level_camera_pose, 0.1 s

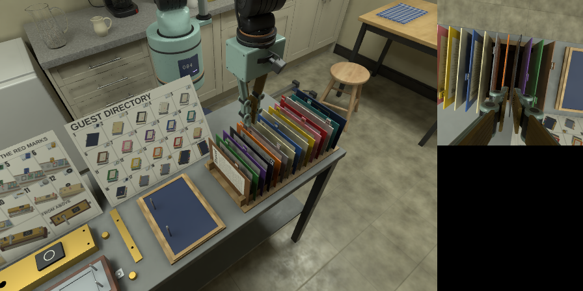R 73 524 579, -1 100 -1, -83 -1 -57, 10. Base. Camera 1618, -3 74 67, 100 4 0
R518631395499600499417499443010 B500500500

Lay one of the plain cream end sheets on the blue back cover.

R527634403500600500418500443010
